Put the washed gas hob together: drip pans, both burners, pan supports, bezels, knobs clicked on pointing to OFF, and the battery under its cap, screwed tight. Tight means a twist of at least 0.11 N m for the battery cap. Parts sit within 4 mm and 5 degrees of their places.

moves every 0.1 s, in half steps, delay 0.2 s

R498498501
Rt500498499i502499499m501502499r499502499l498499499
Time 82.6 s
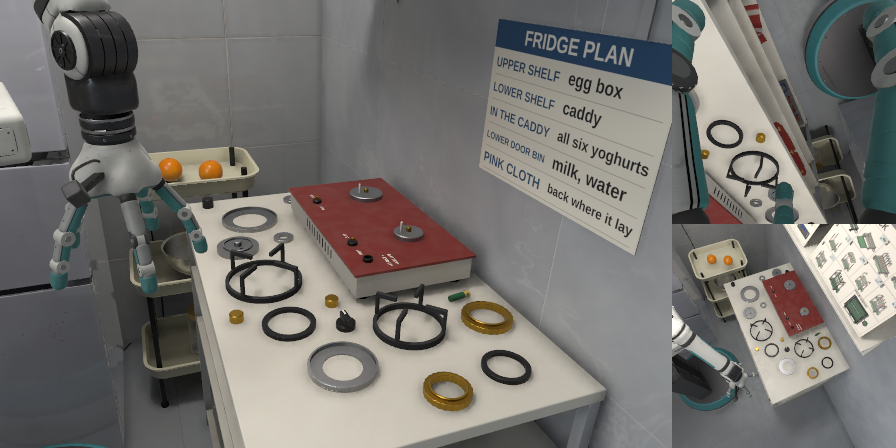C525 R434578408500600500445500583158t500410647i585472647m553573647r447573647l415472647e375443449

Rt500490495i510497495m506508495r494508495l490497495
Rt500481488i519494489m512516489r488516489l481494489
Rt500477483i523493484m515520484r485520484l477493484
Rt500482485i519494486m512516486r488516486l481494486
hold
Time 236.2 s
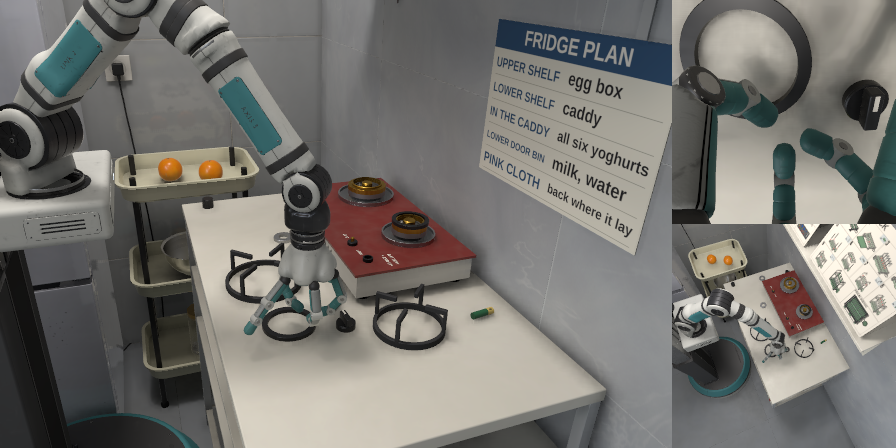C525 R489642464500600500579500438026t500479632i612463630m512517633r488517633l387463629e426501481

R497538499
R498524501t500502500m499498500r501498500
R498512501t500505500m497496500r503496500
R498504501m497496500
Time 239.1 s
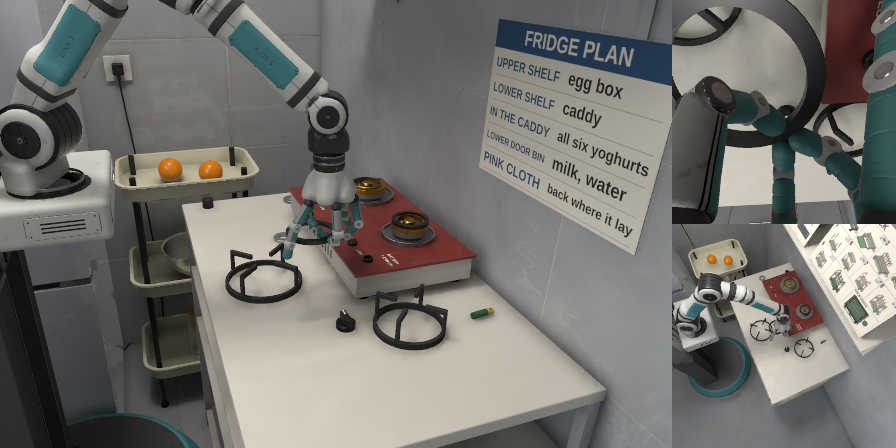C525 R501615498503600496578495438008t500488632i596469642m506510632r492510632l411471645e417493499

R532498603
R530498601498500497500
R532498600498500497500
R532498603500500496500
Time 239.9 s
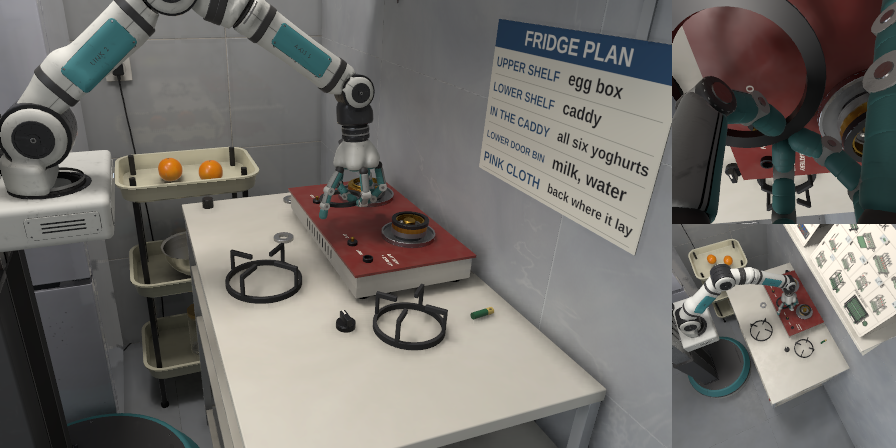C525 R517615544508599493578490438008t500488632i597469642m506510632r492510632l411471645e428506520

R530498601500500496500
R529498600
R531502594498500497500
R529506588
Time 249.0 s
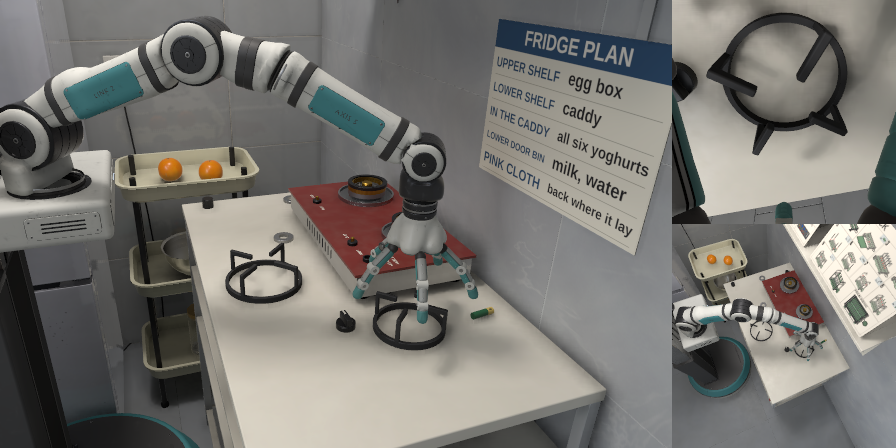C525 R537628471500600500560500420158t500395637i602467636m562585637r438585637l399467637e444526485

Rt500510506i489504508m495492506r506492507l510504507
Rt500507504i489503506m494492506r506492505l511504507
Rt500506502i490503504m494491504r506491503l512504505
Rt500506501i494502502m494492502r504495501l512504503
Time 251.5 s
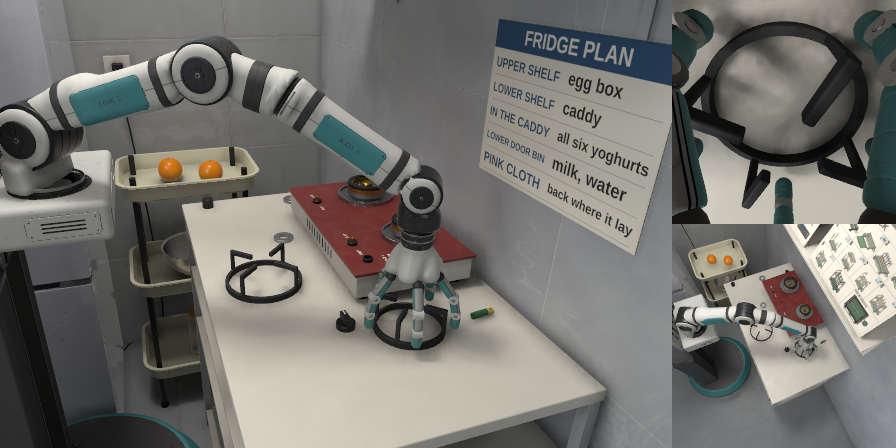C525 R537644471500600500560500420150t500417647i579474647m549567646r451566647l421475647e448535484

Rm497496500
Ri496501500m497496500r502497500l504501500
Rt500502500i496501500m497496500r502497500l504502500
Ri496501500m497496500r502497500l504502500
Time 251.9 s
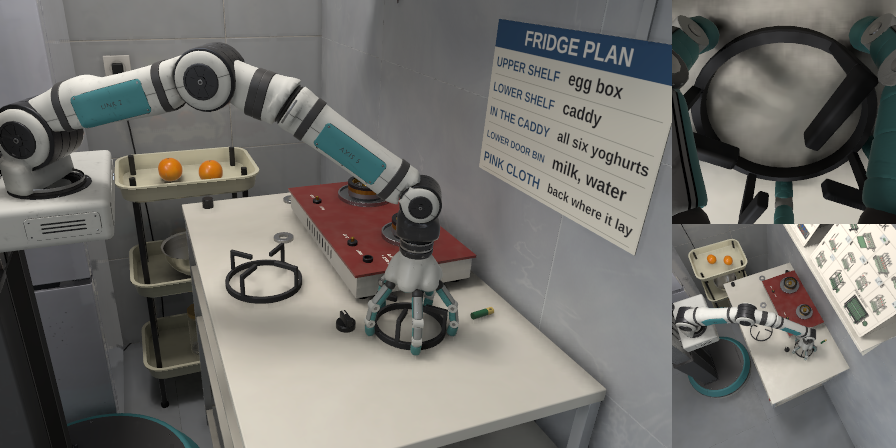C525 R537647471500600500560500420139t500422647i574476647m546563647r454563647l426476647e448536484

Rt500502500i495501500m499500500r502497500l504502500
Rt500503500i501500500r499501500l499500500
Rt500504500i501500500
Rt500502501i495502501m496495501r503496501l505502501
Rt500508501i484505501m490486501r510487501l516505501
R497496499t500515501i474508500m484477501r516478501l526508501
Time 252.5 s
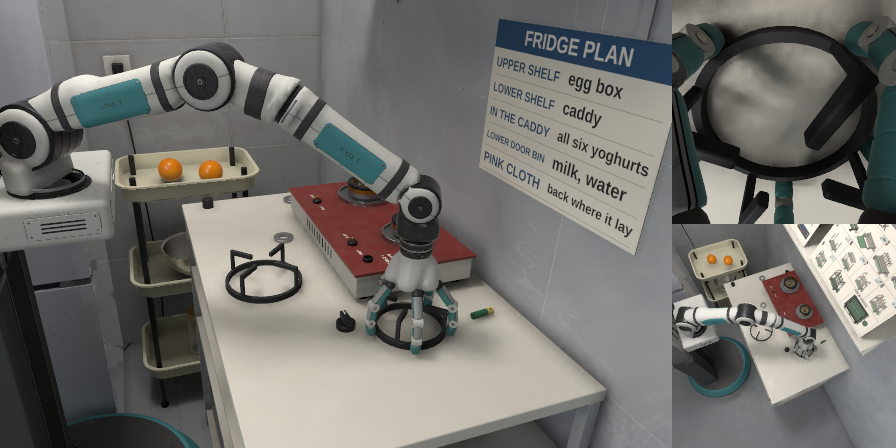C525 R537647471500600500560500420136t500425647i571477647m544562646r455562647l427477647e448536484

R497480499t500518501i473509500m483475501r517477501l528509501
R498458501
R499426506m483477500l527510500
R499402513
R500390523
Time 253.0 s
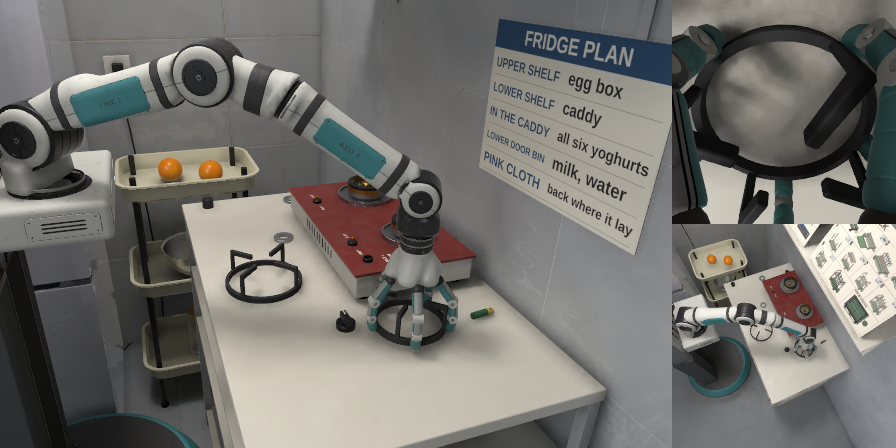C525 R537641471500600500560500420132t500426647i570477647m544560647r456560647l429476647e446531485

R500394533
R502402548
R504412563
R506430581
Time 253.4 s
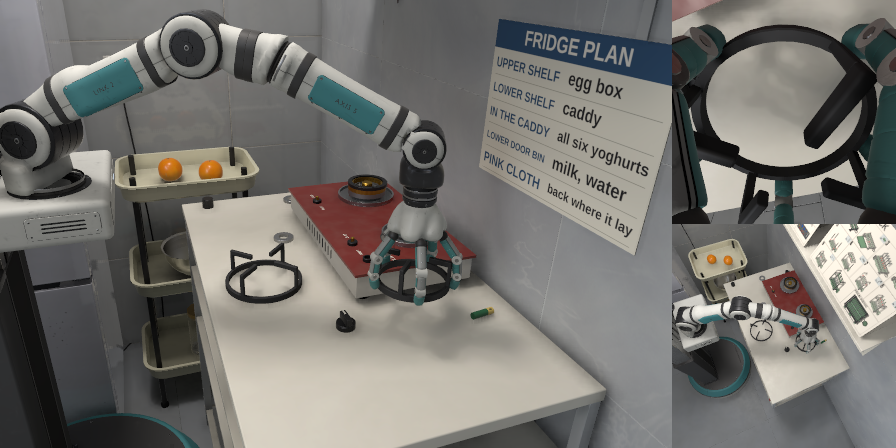C525 R538618477500600500560500420132t500426647i570477647m544560647r456560647l429476647e442520489

R505448594
R505468603
R506484607502498499500
R508498606
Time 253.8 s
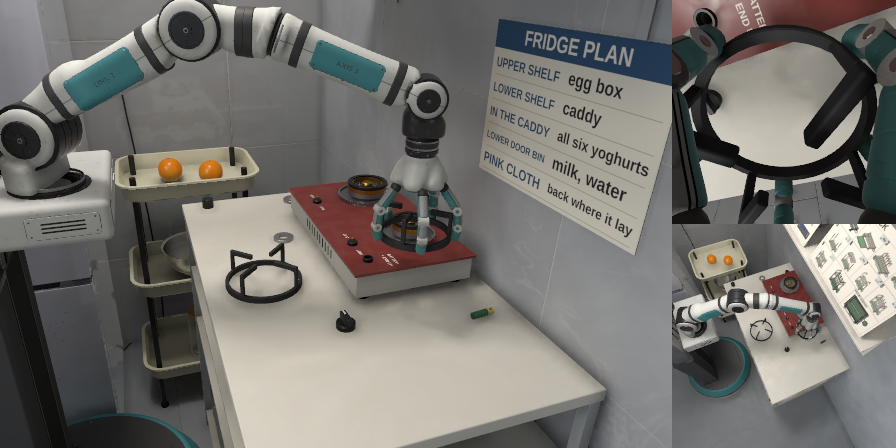C525 R540605496500600500560500420132t500426647i570477647m544560647r456560647l429476647e441518498

R507508605
R506526600
R506542593
R505562575
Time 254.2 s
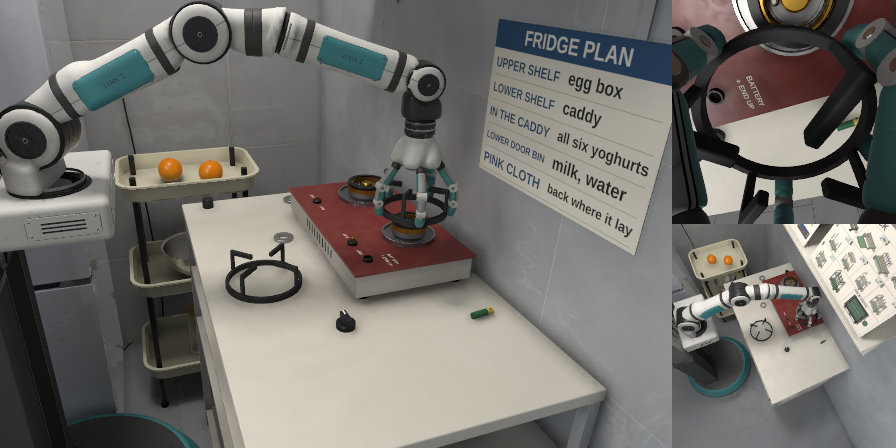C525 R542606519500600500561500421132t500426647i570477647m544560647r456560647l429476647e443524508

R502574553
R500562526i474511500m484477500l526511500
R498540508
R497516499
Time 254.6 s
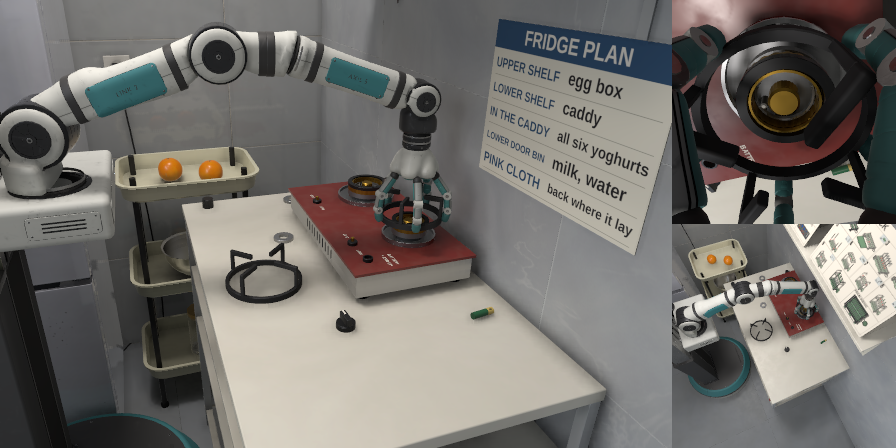C525 R543621535500600500561500421132t500426647i570477647m544560647r456560647l429476647e447534514

hold
hold
hold
hold
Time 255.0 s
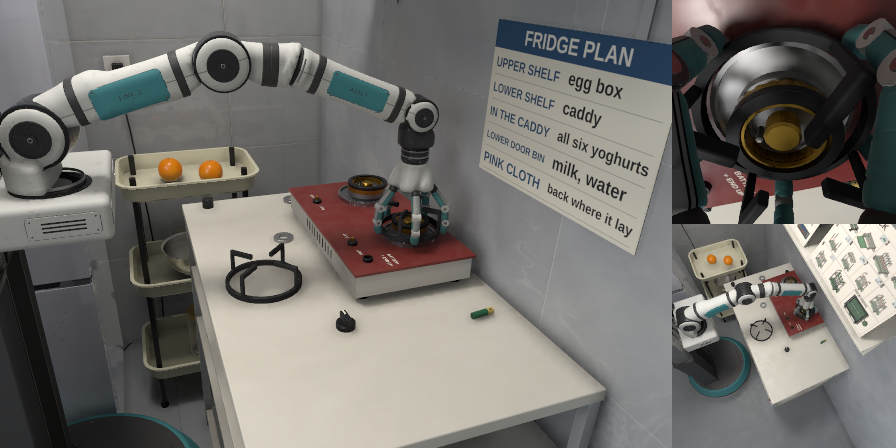C525 R544625535500600500561500421132t500426647i570477647m544560647r456560647l429477647e447535514

hold
hold
R498496497
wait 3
R496498498500498500500
R496504498
R496506498500496500500
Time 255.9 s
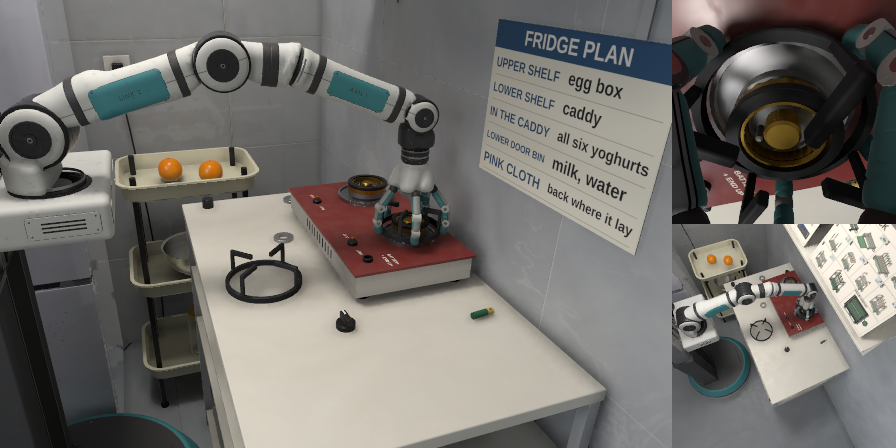C525 R544625535500600500561500421132t500426647i570477647m544560647r456560647l429477647e447535514

R496508498
R499506498
R499506498
R497506499
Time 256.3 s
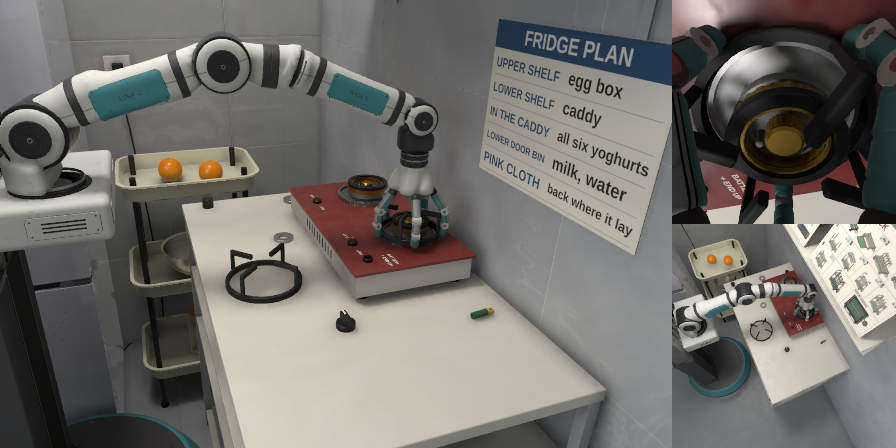C525 R543628535500600500563500422132t500426647i570477647m544560647r456560647l429477647e447536514

R497506499
hold
hold
Rt500514501i477510501m486480501r514481501l522509501
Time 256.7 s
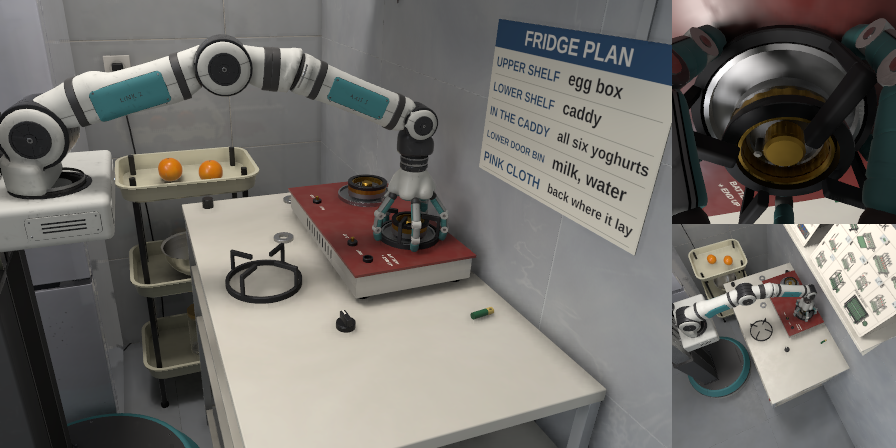C525 R543629535500600500563500422132t500426647i570477647m544560647r456560647l429477647e448537514

Rt500506500i491504501m494492501r506492501l509504501
Rt500499500i501500500m500501500r500501500l499500500
hold
Rt500499500m501500500r499500500
R499496498t500501500m500499500r500499500
R499482498t500499500i501500500m500500501r500500501l499500500
R496460498t500496500i504499500m502503500r498503500l496499500
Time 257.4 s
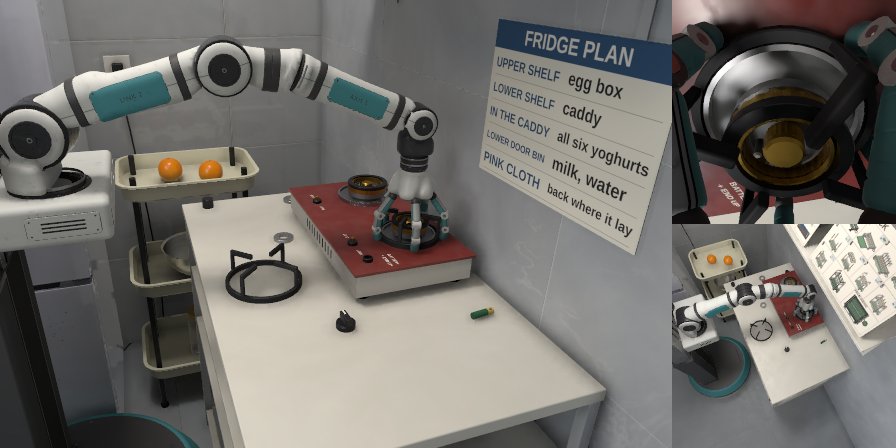C525 R543629535500600500563500422137t500424647i572476646m545562646r455562647l427476647e448537514

R487430494t500490500i509497500m505507500r495508500l491497500
R475410490t500489500i511496500m506509500r493509500l490497500
R453408485t500489499i511496499m506510499r493510498l489497499
R431420477500502500500t500490497i511497497m506510497r494509496l490497497
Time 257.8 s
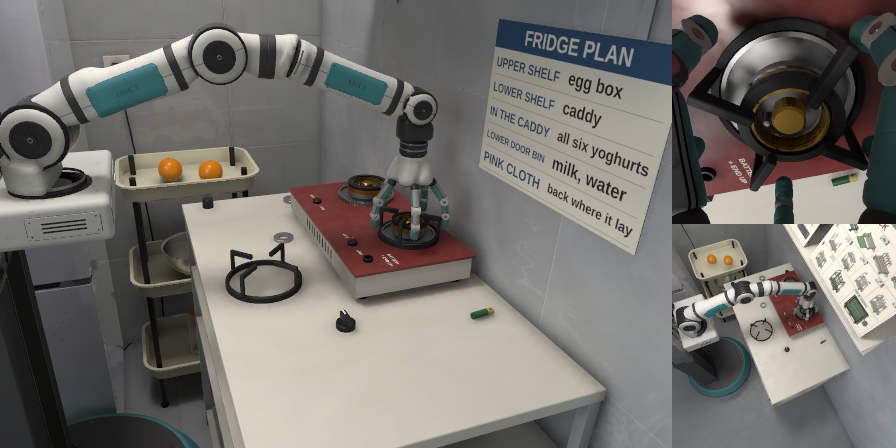C525 R541616534500600500563500422154t500415647i580474646m550568647r450569647l419474647e444526513

R415438470t500492497i508498497r495506496
R406456467r497504498
R401472466i502499499m501501499r499501499
R398482465
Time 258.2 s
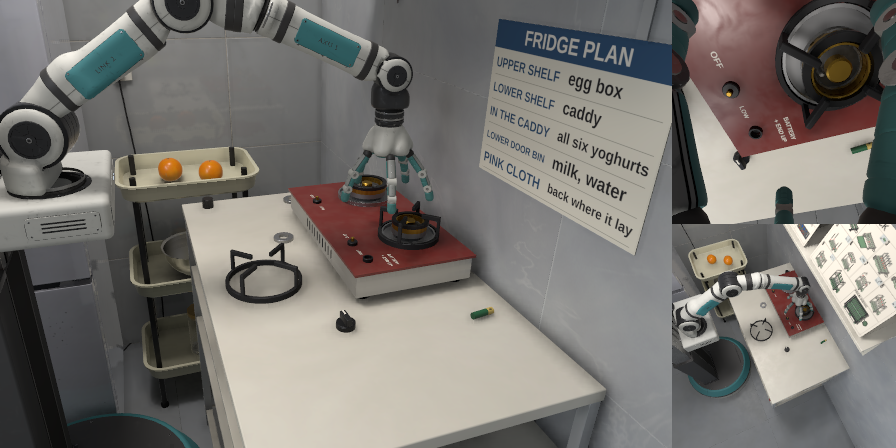C525 R523602528501600500562500422158t500405644i591471644m556577644r444577643l410471644e428503510

R395492464
R395498464
R396504466498502501500
R398510465
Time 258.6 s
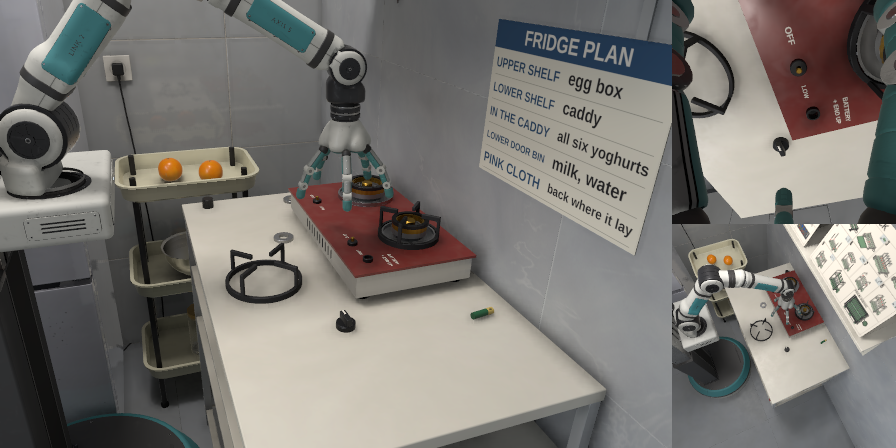C525 R500600521501600500562499422158t500404644i591470643m556577644r444577643l409471644e411489505

R399520464
R403532466
R411550471501502502500
R422566473
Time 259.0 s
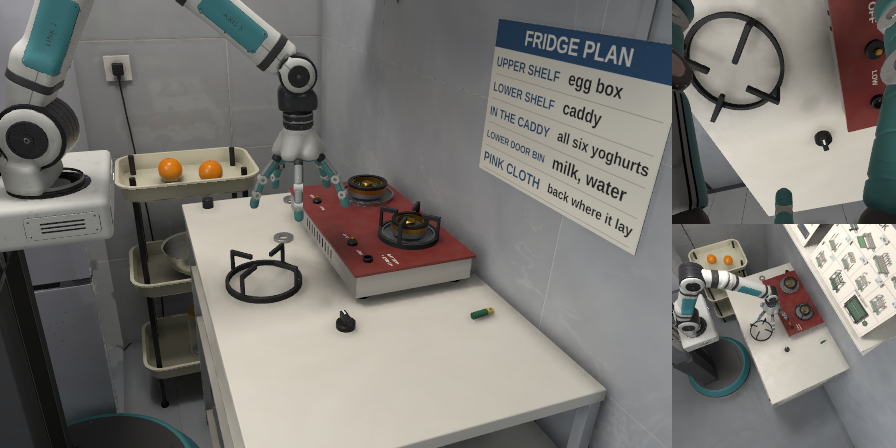C525 R478605514501600500562499421158t500404644i591470643m556577644r444577643l409471644e396481502

R442580480
R463586486
R480570491
R492546495
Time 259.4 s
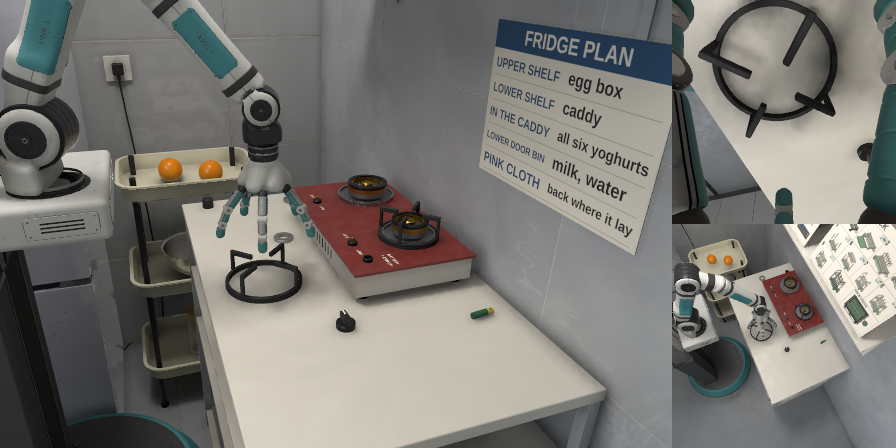C525 R464622510501600500561500421158t500404644i591470643m556577644r444577643l409471644e398482501

R497522499
R497504499
hold
hold
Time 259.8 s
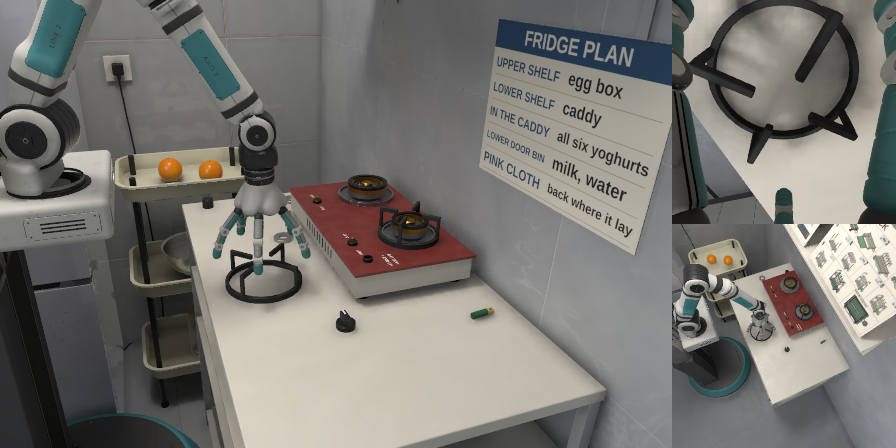C525 R464628510501600500561500421158t500404644i591470643m556577644r444577643l409471644e403484502

R499512498
R500528500
R500548500499500503500
R499562498
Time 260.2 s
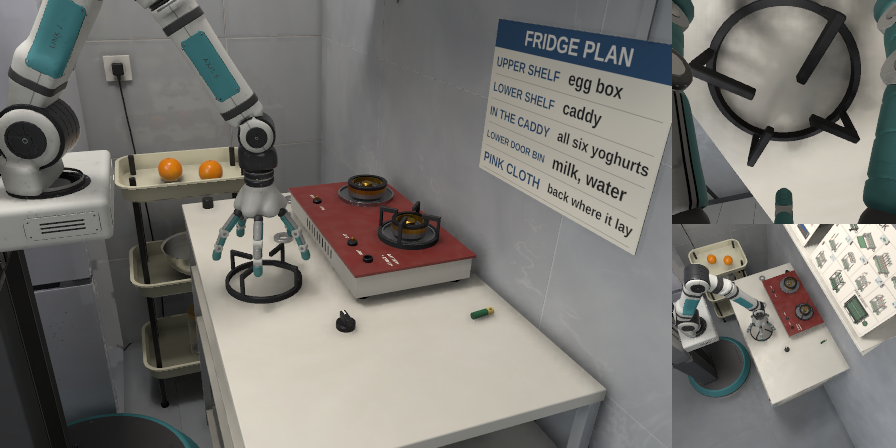C525 R463632510501600500561500421158t500404644i591470643m556577644r444577643l409471644e405485502

R499556498
R499540498
R497528499
R497520499t500504502i497501501m499498501l502501501
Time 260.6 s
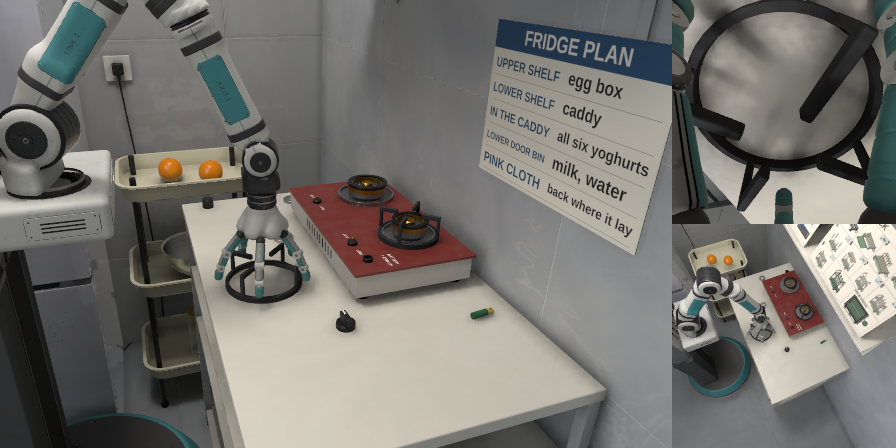C525 R464644510499600500561500421158t500404644i591470643m556577644r444577643l409471644e415492504

R499510498t500508503i494502503m497496503r502497502l505502503
R499504498t500507503m497496503
Rt500503501m497496502r502497502l505501502
Rt500498499i497501501m496495501r502497502l505501501
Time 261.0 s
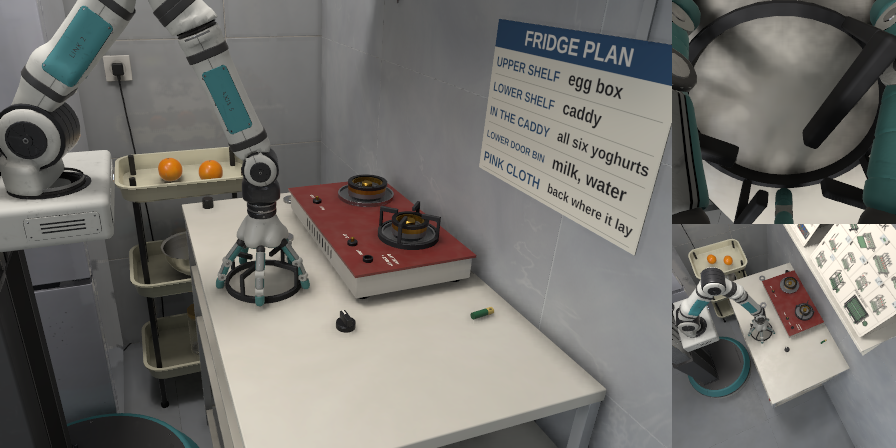C525 R464647510499600500561500421158t500410646i587472645m554575646r445576644l413472646e418493504

Rt500495498i495501501l501500501
Ri494502500m500499500r502498501l499499500
Ri497501501r503497501
Ri500500501r504495501
Rt500509504i490503504m493491504r506491504l511504504
Rt500517506i479507505m486482505r512483506l521507506
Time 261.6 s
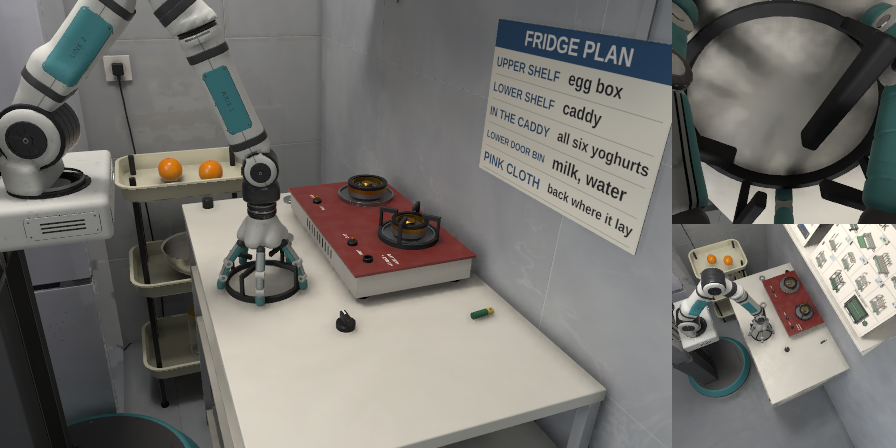C525 R464647510499600500561500421158t500406644i584473646m553572646r447572646l413471646e418493504

Rt500522506i469510505m481475505r518476506l530510507
R497496499r518476506
R499482498m483476504l529510506
R500462500
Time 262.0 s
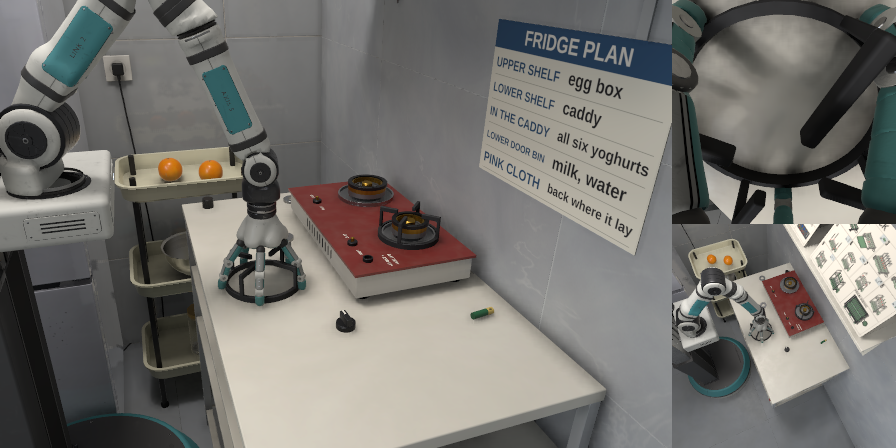C525 R463647510499600500561500421158t500411647i582474647m550569647r448570647l415472647e418493504

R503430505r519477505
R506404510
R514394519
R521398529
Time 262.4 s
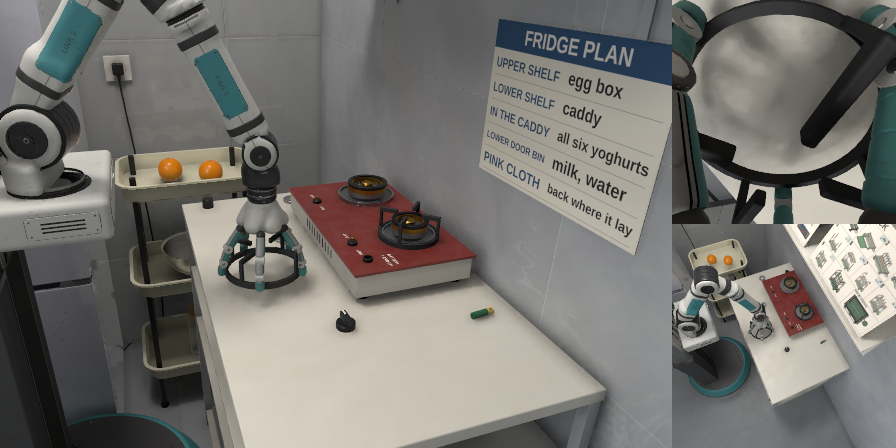C525 R464633511500600500561500421158t500411647i582473647m551569647r448570647l415473647e407486503

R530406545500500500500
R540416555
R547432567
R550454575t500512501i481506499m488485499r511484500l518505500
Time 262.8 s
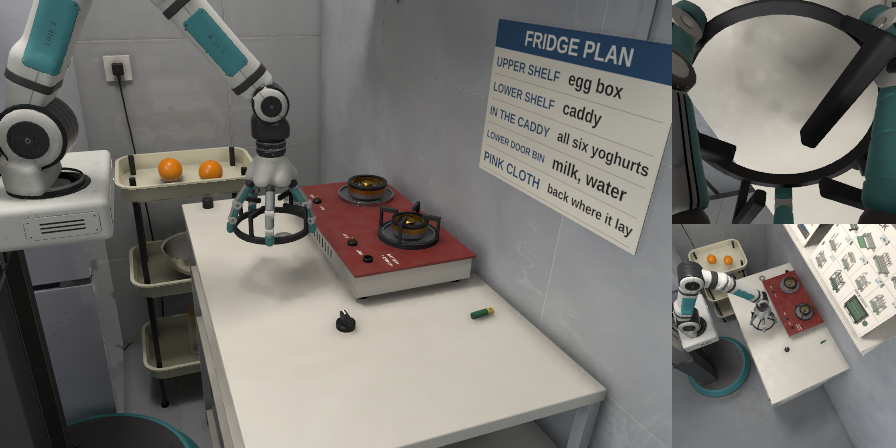C525 R471612521500600500561500421132t500422650i568478650m542557650r457559651l430478651e397482504

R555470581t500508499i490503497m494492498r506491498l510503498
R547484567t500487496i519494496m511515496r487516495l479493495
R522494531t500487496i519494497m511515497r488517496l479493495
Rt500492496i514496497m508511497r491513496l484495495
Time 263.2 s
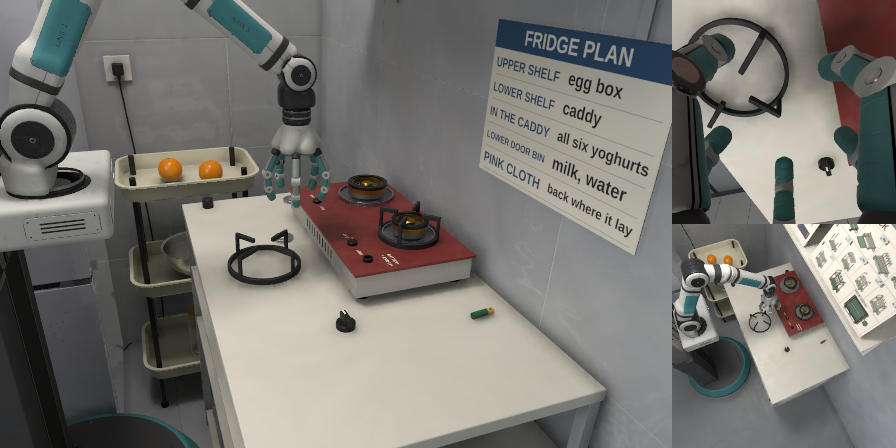C525 R483605537499600499561500421104t500431650i552483649m532544649r467546650l445482651e403485510

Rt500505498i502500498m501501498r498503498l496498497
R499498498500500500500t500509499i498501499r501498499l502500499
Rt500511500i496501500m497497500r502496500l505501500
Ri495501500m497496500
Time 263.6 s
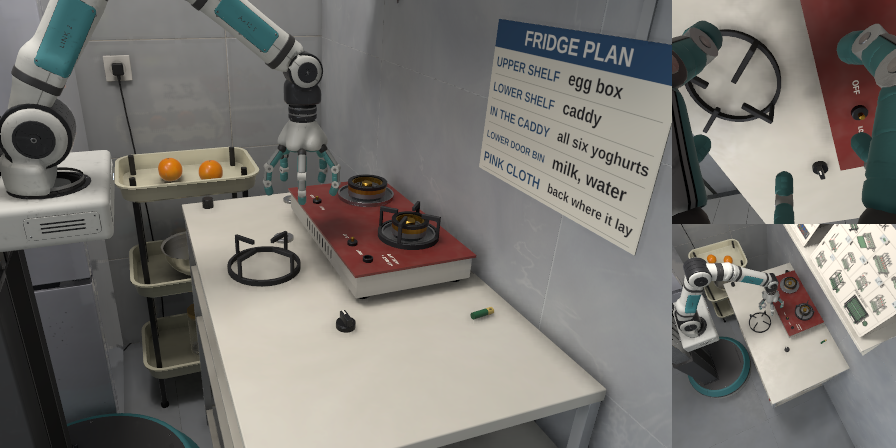C525 R483604538500600499561500421126t500427647i565479647m540555647r458558647l429477647e403485510

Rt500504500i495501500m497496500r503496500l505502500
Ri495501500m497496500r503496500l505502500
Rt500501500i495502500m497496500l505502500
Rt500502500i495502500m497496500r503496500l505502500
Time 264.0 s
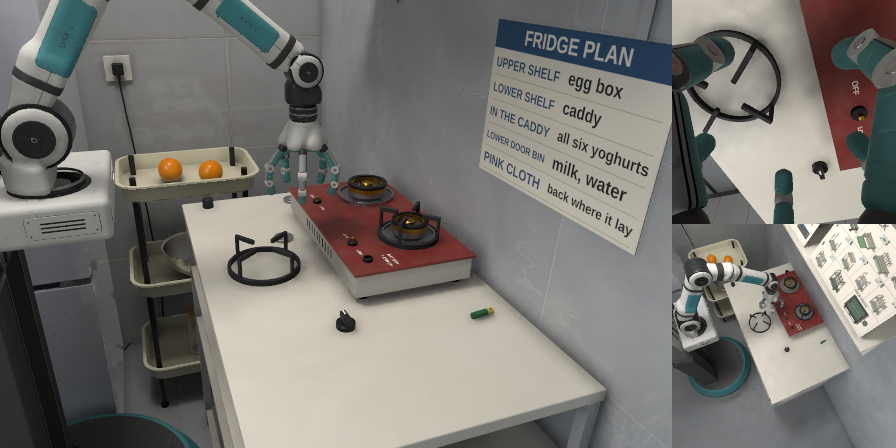C525 R483605538500600499561500421114t500434647i560480647m537551647r461554647l435479647e403486511

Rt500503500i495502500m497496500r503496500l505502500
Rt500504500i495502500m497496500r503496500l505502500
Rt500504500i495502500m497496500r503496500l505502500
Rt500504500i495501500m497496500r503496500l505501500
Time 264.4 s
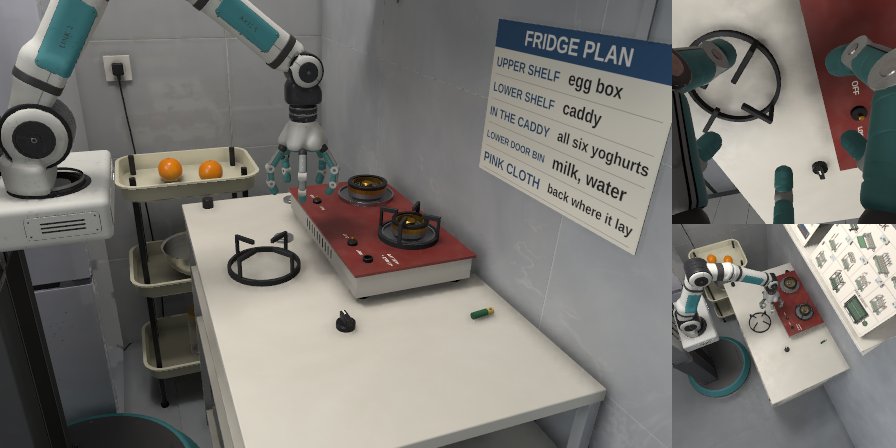C525 R484605538500600499561500421105t500437646i555482647m534546647r464549647l440481647e403486511

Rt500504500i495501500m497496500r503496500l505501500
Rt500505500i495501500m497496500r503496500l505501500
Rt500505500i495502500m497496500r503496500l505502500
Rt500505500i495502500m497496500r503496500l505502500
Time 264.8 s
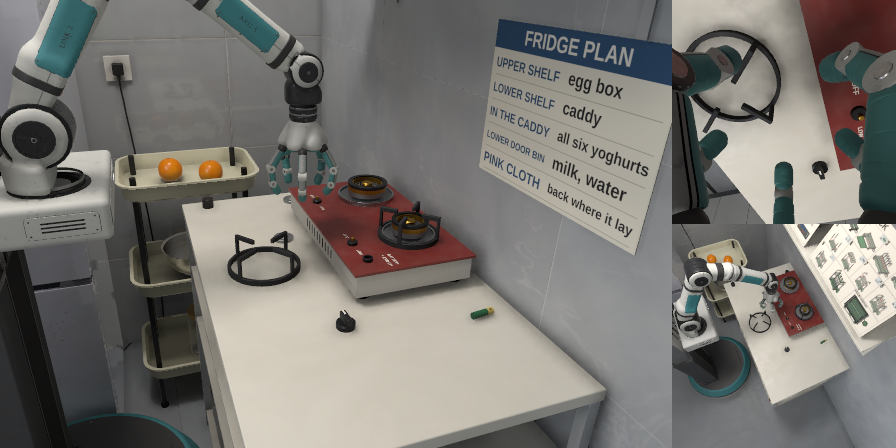C525 R483605538500600499561500421095t500442646i549484647m530542647r467545647l446482647e403486511

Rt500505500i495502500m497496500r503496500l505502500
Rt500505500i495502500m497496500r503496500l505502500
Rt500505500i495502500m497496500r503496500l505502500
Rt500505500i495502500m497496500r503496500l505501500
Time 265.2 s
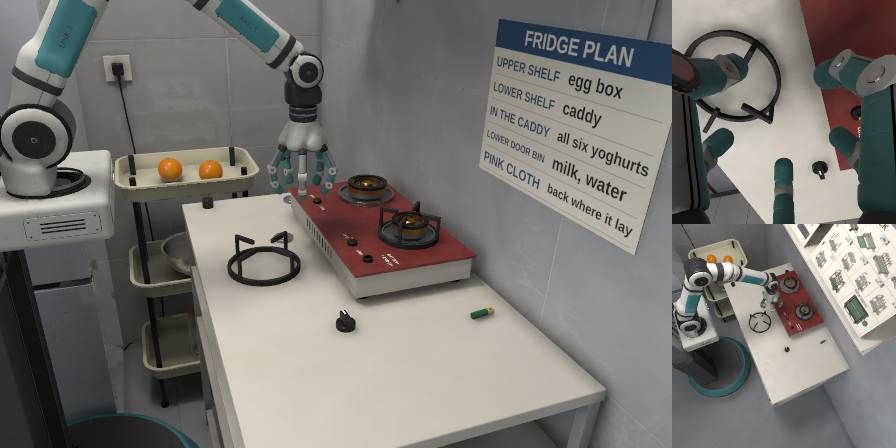C525 R483605538500600499561500421083t500448647i544486647m527537647r470541647l451484647e403486511

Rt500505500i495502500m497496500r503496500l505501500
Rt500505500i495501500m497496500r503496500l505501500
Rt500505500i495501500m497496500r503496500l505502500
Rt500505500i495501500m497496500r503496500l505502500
